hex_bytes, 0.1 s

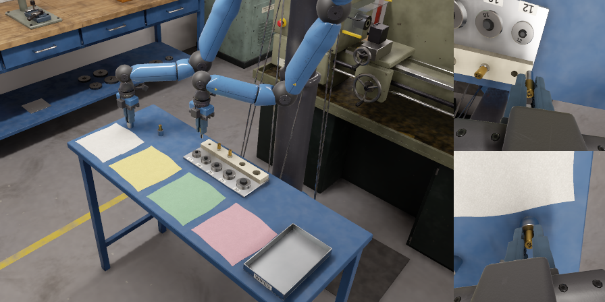R -403 1101 1713, 0 100 0, -76 0 65, 13. L -75 1035 1543, 0 100 0, -75 0 66, 13. Base. Camera 1141, 2 59 80, 100 -3 0

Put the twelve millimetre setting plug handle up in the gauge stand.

800800800800800800FFF7D97B5802800800800FFF800800800
